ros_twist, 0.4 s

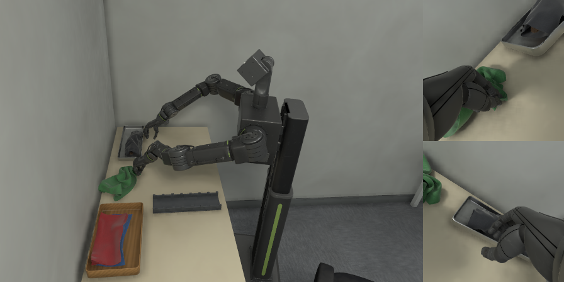R 602 -269 106, 5 11 -99, 100 5 6, 26, tips 13 20 104, 18 58 106, 4 58 105, -10 59 102, -23 61 92. L 614 -66 13, 7 -5 -100, -100 -2 -7, 0, tips 13 -36 105, 19 -41 105, 3 -36 104, -11 -38 102, -24 -40 91. Base. Camera 195 1270 1069, 3 -85 -52, -99 -8 7

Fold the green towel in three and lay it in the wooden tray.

right_twist: {linear: {x: 0.000, y: 0.000, z: 0.000}, angular: {x: 0.00, y: 0.00, z: 0.00}}
right_gripper: {position: 0.025}
right_thumb: {thumb_x: 0.000, thumb_y: 0.000, thumb_z: 0.000}
right_index: {index_x: 0.000, index_y: 0.000, index_z: 0.000}
right_middle: {middle_x: 0.000, middle_y: 0.000, middle_z: 0.000}
right_ring: {ring_x: 0.000, ring_y: 0.000, ring_z: 0.000}
right_little: {little_x: 0.000, little_y: 0.000, little_z: 0.000}
left_twist: {linear: {x: -0.024, y: 0.008, z: 0.057}, angular: {x: 0.01, y: -0.05, z: 0.00}}
left_gripper: {position: 0.000}
left_thumb: {thumb_x: 0.000, thumb_y: 0.000, thumb_z: 0.000}
left_index: {index_x: 0.000, index_y: 0.000, index_z: 0.000}
left_middle: {middle_x: 0.000, middle_y: 0.000, middle_z: 0.000}
left_ring: {ring_x: 0.000, ring_y: 0.000, ring_z: 0.000}
left_little: {little_x: 0.000, little_y: 0.000, little_z: 0.000}
cmd_vel: {linear: {x: 0.000, y: 0.000}, angular: {z: 0.000}}
